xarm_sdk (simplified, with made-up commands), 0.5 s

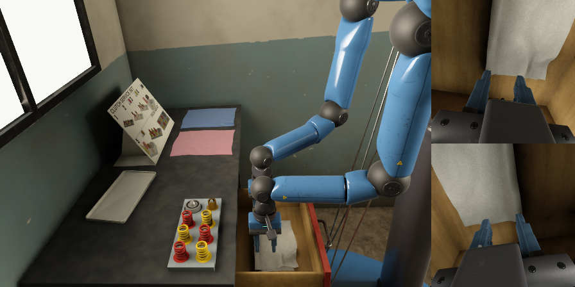R 403 -5 744, 0 0 -100, 100 0 0, 40. L 402 169 743, 0 0 -100, -100 0 0, 40. Base. Camera 420 948 1545, 12 -87 -48, -99 -8 -9
right.set_servo_cartesian([402.5, -4.6, 744.0, 179.8, 0.0, 90.1])
right.set_gripper_position(364)
left.set_servo_cartesian([401.7, 169.1, 743.5, -179.9, 0.0, -90.2])
left.set_gripper_position(358)
base.move(0.0, 0.0, 0.0)

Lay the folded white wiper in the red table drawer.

right.set_servo_cartesian([400.3, -4.6, 744.8, 179.9, 0.0, 90.1])
left.set_servo_cartesian([400.6, 169.1, 746.6, -180.0, 0.0, -90.2])
base.move(0.0, -0.1, 0.0)
